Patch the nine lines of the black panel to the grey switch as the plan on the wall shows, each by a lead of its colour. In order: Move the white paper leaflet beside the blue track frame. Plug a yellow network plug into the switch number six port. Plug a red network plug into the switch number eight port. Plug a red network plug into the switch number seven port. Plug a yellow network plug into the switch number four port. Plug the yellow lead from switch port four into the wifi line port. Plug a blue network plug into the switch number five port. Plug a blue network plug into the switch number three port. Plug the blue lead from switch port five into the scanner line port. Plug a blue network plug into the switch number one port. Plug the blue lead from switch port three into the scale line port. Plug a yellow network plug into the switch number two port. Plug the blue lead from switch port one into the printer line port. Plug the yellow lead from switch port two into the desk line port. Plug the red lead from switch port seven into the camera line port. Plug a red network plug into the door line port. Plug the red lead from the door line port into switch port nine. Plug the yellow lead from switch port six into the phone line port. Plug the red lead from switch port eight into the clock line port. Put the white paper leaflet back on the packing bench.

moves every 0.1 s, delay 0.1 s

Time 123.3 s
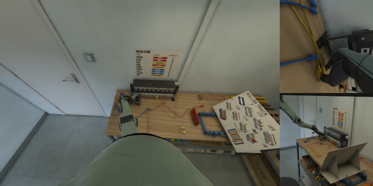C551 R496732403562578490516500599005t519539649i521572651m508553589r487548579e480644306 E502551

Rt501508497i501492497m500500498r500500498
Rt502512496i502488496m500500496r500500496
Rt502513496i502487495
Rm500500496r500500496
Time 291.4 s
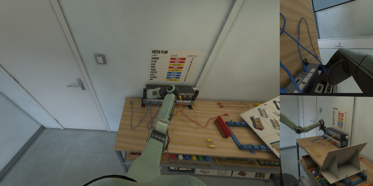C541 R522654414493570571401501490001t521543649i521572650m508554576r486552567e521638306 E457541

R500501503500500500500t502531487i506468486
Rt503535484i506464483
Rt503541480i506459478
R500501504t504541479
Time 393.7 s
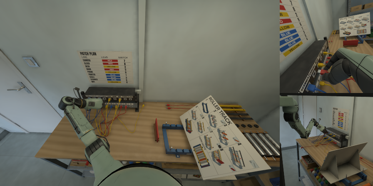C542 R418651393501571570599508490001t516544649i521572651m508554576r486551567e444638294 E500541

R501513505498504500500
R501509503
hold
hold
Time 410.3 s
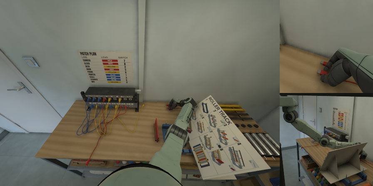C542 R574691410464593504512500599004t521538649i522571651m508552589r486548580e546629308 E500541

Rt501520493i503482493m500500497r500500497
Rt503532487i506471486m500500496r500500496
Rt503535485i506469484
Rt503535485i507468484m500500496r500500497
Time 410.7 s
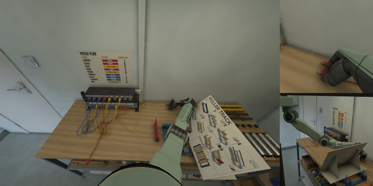C542 R574692410464593504512500599001t521540649i522569650m508552586r486549577e545629308 E500541

R499501500i506468484m500500496r500500497
R499495500m500500496r500500497
R500487500m500500496r500501497
R499476500500501500500t502528489i504474488m500500496r500501497
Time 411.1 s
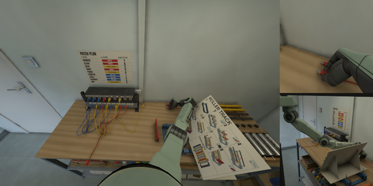C542 R574690410464593505512500599001t520541648i522569650m508552581r486549573e545630307 E500541

R496470497499501500500t501521493i502481493m500500496r500501497
R491478493498502500500t501518494i501484494m500500497r500501497
R487490489497503501500t503521493i502480492m500501497r500501497
R481493483496504502500t504525491i505476490r500501498
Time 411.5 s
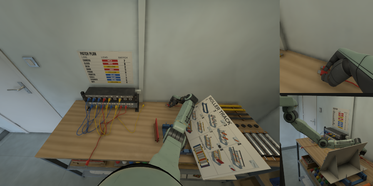C542 R571680408465593504515502599002t519541648i521570650m508553577r486550569e543633306 E500541

R477489478494505502500t504530488i505471487m500501499r500502499
R473490473490505503500t505532486i503468484
R472492471486506504500t508533486i499467483
R476494475484505504500
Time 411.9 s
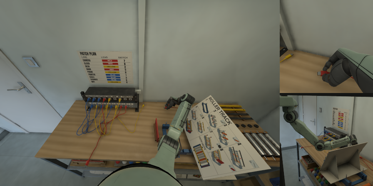C542 R561676397462592497523513596000t516542648i524569650m508554575r486552567e536643300 E500541

R482496481484504504500t510533486
R489497488487502504500
R493498493490501503500i506468484
R496499496t506532486i506470486
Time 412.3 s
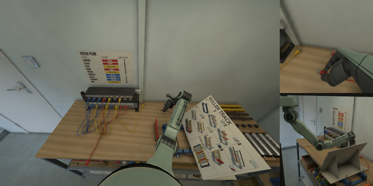C542 R553674389456588481527533590002t521541649i522569650m508554575r486552567e533644301 E500541

R499500499498500501500t504525490i504476490m500501499r500500499
R500500500t503518494i502483494
Rt502516495i502485495
Rm500500501
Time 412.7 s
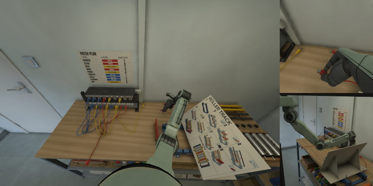C542 R553674389455587478527537589002t522541648i521570650m508555574r486552567e533643302 E500541

Ri503484494
hold
hold
R500499500
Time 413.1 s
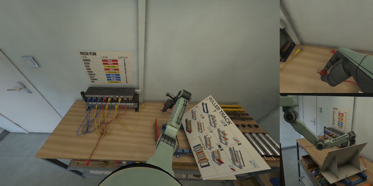C542 R553674389455587478527537589003t521540649i522570650m508555575r486552566e533643302 E500541

R500496500e500496500
R500490500e500490500
R500483500e500483500
R500477500e500479501
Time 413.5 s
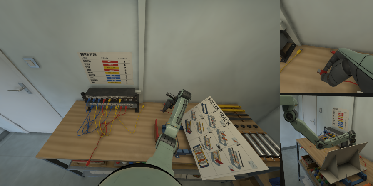C542 R553674389455586478527537589003t521540649i522570650m508555575r486552566e533643302 E500541

R500473500e501478501
R500476500e500479501
R500480500e500480500
R500481500e500480500
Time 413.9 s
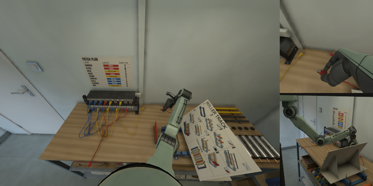C542 R553672389455587478527536589003t521540649i522570650m508555575r486552566e533643303 E500541

R500481500e500480500
R500481500e500480500
R500479499e500480500
R500480499e500480500
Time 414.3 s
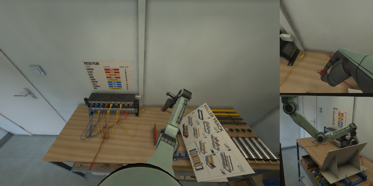C542 R553672389455587478527537589003t521540649i522570650m508555575r486552566e533643303 E500541

R500482500e500480500
R499486500e499481499
R499492500e499488499
hold
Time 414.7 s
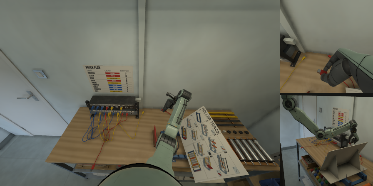C542 R553674389455587478527537589003t521540649i522570650m508555575r486552566e533643302 E500541

R500500500
hold
hold
R498499500
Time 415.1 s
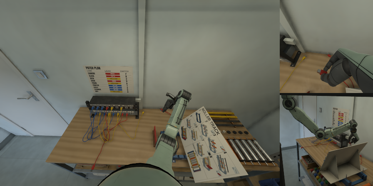C542 R553674388455587478527537589003t521540649i522570650m508555575r486552566e533643302 E500541

R486501499500503498500
R472503499500506495500
R458505500500508493500t501518494i502482493r500500501
R449504502500509493500t501521493i503479492
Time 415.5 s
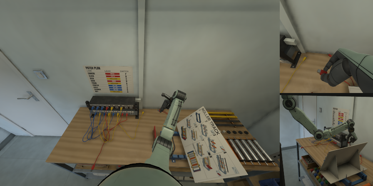C542 R544675389458589481534535587003t521540649i522570650m508555575r486552566e528646300 E500541

R445504504498508493500t502524491i504476490
R446504505497508493500t503528490i505473488
R446504505497509493500t503531488i506470486
R446504504497510493500t504534486i507467484
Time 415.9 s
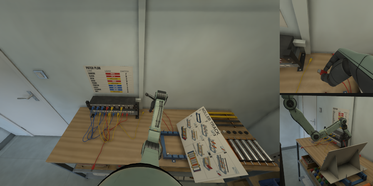C542 R521677391466593484550532581002t521541649i522569650m508555575r486552567e513652298 E500541

R448503502498511492500
R451502500498514492500
R459501497498516494500
R468500495500517495500
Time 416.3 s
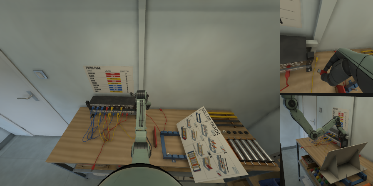C542 R499678391474596487568528568002t521541649i521569650m508555575r486552567e499654298 E500541

R475499494502517495500
R479498494503516495500
R479496495506515495500
R476495496510514495500
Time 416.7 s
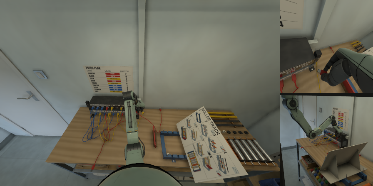C542 R489678389479598497585519549002t521541649i521569650m508555575r486552567e489654296 E500541

R473493496513512496500
R468492496514509496500t502527489i505472487r500500499
R461491498515508497500t502520493i504479492m500500499
R455492500514509498500t501518494i503480492
